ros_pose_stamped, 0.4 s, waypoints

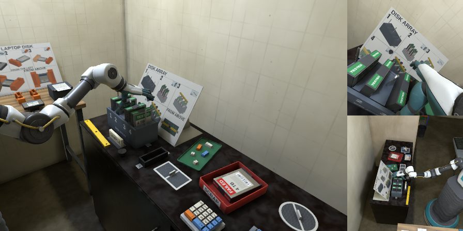R 621 -444 159, 10 -6 -99, 86 -50 11, 96, tips 15 -37 107, 21 130 107, 4 130 108, -13 131 105, -31 125 83. Base. Camera -210 -887 638, 84 26 -48, 32 -95 6
pose: {position: {x: 0.6209, y: -0.4436, z: 0.1595}, orientation: {x: 0.865, y: 0.498, z: 0.028, w: 0.050}}
gripper: {position: 0.0960}
thumb: {thumb_x: 0.0147, thumb_y: -0.0366, thumb_z: 0.1065}
index: {index_x: 0.0206, index_y: 0.1304, index_z: 0.1065}
middle: {middle_x: 0.0036, middle_y: 0.1301, middle_z: 0.1083}
ring: {ring_x: -0.0127, ring_y: 0.1305, ring_z: 0.1049}
little: {little_x: -0.0307, little_y: 0.1253, little_z: 0.0830}
base: {forward: 0.0000, left: 0.0000, turn_left: 0.000}

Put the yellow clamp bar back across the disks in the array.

pose: {position: {x: 0.6121, y: -0.4382, z: 0.2090}, orientation: {x: 0.870, y: 0.494, z: -0.001, w: 0.002}}
thumb: {thumb_x: 0.0152, thumb_y: -0.0366, thumb_z: 0.1060}
index: {index_x: 0.0206, index_y: 0.1306, index_z: 0.1066}
middle: {middle_x: 0.0037, middle_y: 0.1298, middle_z: 0.1084}
ring: {ring_x: -0.0127, ring_y: 0.1306, ring_z: 0.1048}
little: {little_x: -0.0304, little_y: 0.1254, little_z: 0.0829}
base: {forward: 0.0000, left: -0.0003, turn_left: 0.000}
